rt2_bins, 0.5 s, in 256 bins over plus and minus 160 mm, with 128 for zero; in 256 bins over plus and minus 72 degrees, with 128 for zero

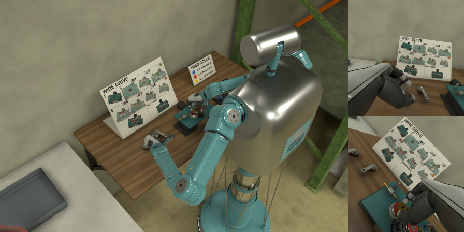R 400 18 115, -1 0 -100, 98 18 -1, 9, tips 15 30 123, 15 64 125, 7 43 65. L 350 315 157, 26 -70 -67, -94 -35 0, 22, tips 15 -29 125, 24 -66 126, 6 -65 126. Base. Camera -483 970 1461, 50 -46 -73, -67 -74 0

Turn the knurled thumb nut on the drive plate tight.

0 128 128 128 128 127 66 255 128 128 128 128 128 128 128 129 127 128 128 128 128 128 128 196 128 128 128 128 128 128 128 128 128 128 128 128
